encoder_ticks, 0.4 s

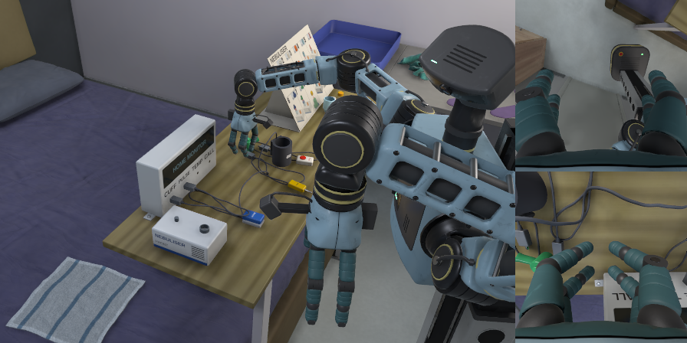R joints 107 69 -120 79 99 -77 -61, 490 -476 92, 0 0 -100, 38 92 0, 18, tips 18 -17 131, 19 17 131, -19 17 131, -19 -17 131. L joints 16 139 11 101 -36 104 -74, 321 348 437, 0 0 -100, 0 -100 0, 112, tips 19 66 131, 19 -66 131, -19 -66 131, -19 66 131. Torso joints 683. Base. Camera 404 812 932, 2 -81 -58, -100 -6 4
3271,2838,682,2945,3173,1166,1358,18,18,-17,131,19,17,131,-19,17,131,-19,-17,131,2235,3625,2172,3200,1639,3236,1207,112,19,66,131,19,-66,131,-19,-66,131,-19,66,131,683,0,0,2048

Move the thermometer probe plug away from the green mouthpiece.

3271,2851,683,2943,3166,1161,1346,18,18,-17,131,19,17,131,-19,17,131,-19,-18,131,2235,3625,2172,3200,1639,3236,1207,112,19,66,131,19,-66,131,-19,-66,131,-19,66,131,683,0,0,2048
